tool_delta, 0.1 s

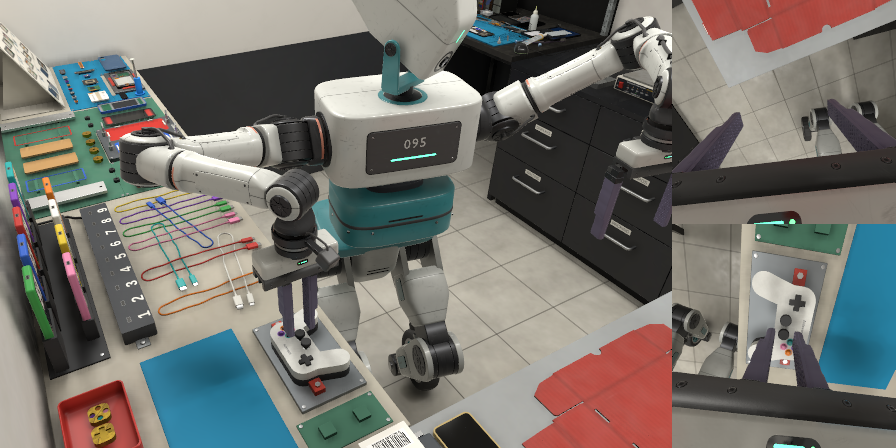R -62 690 687, 0 100 0, -87 0 -49, 27. L 540 591 842, 0 100 0, -96 0 -29, 128. Base. Camera 766, 0 57 82, 100 0 0

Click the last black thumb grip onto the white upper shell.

R493492459500500500500 L500500500 B500500500
